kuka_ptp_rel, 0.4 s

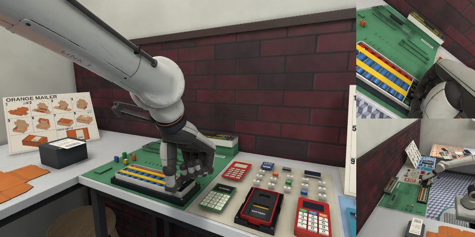R joints 3 -10 126 -5 39 -17, 528 6 21, -10 1 -100, 100 1 -10, 0, tips 24 54 154, 27 76 152, 9 62 105, -14 57 93, -30 55 85. Torso joints 292. Base. Camera 97 -271 309, 83 53 -20, 53 -85 -3

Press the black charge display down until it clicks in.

PTP_REL {A1 -0.18, A2 -1.07, A3 -3.49, A4 -2.02, A5 5.31, A6 -0.68}
GRIP(0.4)
SET_index({index_x -0.5, index_y 2.7, index_z 2.2})
